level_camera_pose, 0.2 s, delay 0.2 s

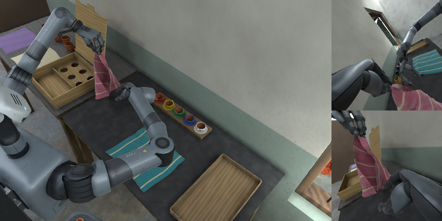R -240 981 1027, -78 62 5, 7 0 100, 39, tips 17 19 124, 26 74 125, 6 75 125, -15 74 121. L -332 793 1138, 29 95 -9, -91 30 30, 0, tips 15 -40 124, 24 -49 125, 6 -48 125, -13 -47 121. Base. Camera 1945, 0 73 68, 100 0 0
R440745507422562505507500600039t500500500i500500500m500500500r500500500 L417698535529595491409530530000t500500500i500500500m500500500r500500500 B500500500

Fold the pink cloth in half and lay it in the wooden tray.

R440745507422562505507500600040m500499500 Lt505476490i499513494m500507496
